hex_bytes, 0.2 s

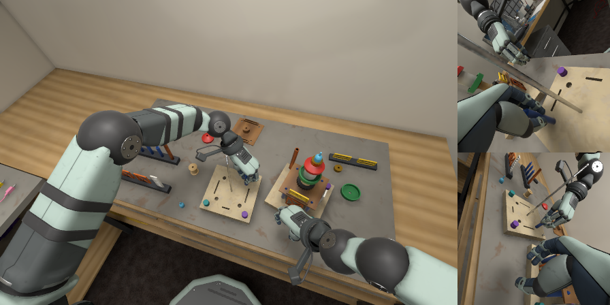R 110 583 143, 0 100 0, -44 0 90, 32, tips 13 17 105, 20 62 105, 5 62 105, -8 34 55. L 12 598 298, 2 100 -1, -77 3 63, 3, tips 13 -31 104, 20 -45 105, 5 -47 105, -8 -36 47. Base. Camera 675, -6 83 55, 100 7 0

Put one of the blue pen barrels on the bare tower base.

8008008008008008009A38008008008008008008008008008008008008097FD823800800800FFF800800800800800800800800800800800800800800800
